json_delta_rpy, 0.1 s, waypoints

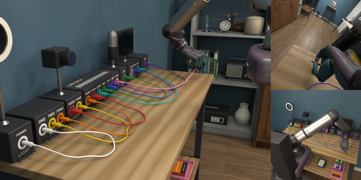R 378 -379 844, -9 -19 -98, -99 10 7, 0, tips 18 36 106, 19 54 108, 7 45 62, -10 43 56, -22 42 50. Base. Camera 184 998 1196, 33 -89 -32, -94 -35 0

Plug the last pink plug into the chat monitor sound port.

{"arm": {"position": {"x": 61.0, "y": 14.2, "z": 24.5}, "rotation": {"roll": 0.8, "pitch": 7.3, "yaw": 28.8}, "grip": 0.01, "thumb": {"thumb_x": 1.2, "thumb_y": 8.1, "thumb_z": -4.1}, "index": {"index_x": 1.1, "index_y": -7.1, "index_z": -4.3}, "middle": {"middle_x": 0.0, "middle_y": -1.0, "middle_z": 1.3}, "ring": {"ring_x": -0.2, "ring_y": -0.4, "ring_z": -0.2}, "little": {"little_x": 0.0, "little_y": 0.0, "little_z": 1.0}}, "base": {"forward": 0.1, "left": 0.0, "turn_left": 0.0}}
